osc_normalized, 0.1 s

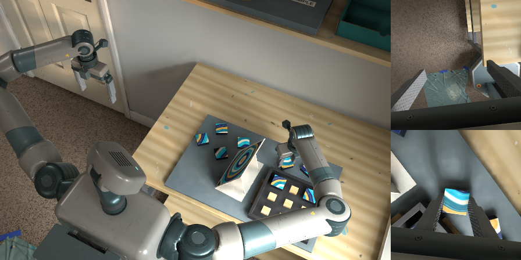R 686 -332 34, 13 11 -99, 68 -73 0, 49. L 481 395 301, 0 0 -100, 0 -100 0, 128. Base. Camera -303 -448 1578, 51 28 -82, 46 -89 -1

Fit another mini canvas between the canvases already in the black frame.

[0.000, 0.002, 0.015, 0.000, 0.000, 0.000, 0.30, 0.000, 0.000, 0.000, 0.000, 0.000, 0.000, -1.00, 0.000, 0.000, 0.000]
